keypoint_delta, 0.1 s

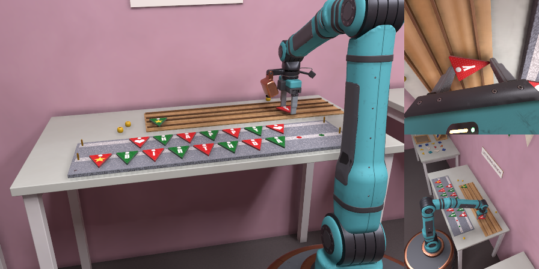R 331 468 1411, 0 100 0, 22 0 -98, 82. Camera 499, -1 38 93, 100 3 0

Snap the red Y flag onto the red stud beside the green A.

R499474480502501490498500509
